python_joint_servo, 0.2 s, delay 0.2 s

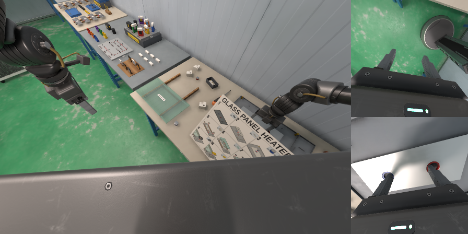R joints 87 71 -121 100 -57 -6 -10, 394 -523 873, 0 1 -100, -79 -61 -1, 92. L joints 132 46 -119 135 -72 21 -57, 392 302 1151, 0 0 -100, -79 -62 0, 70. Torso joints 825. Base. Camera 116 -4 1504, 49 -3 -87, -6 -100 0
right.servo_j([1.521, 1.239, -2.105, 1.749, -0.996, -0.104, -0.178])
right.gripper.move(0.092)
left.servo_j([2.305, 0.809, -2.082, 2.364, -1.256, 0.372, -0.988])
left.gripper.move(0.070)
torso.move(0.825)
base.move(0.000, 0.000, 0.000)

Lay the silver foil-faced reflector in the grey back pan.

right.servo_j([1.527, 1.244, -2.102, 1.755, -1.004, -0.102, -0.177])
right.gripper.move(0.101)
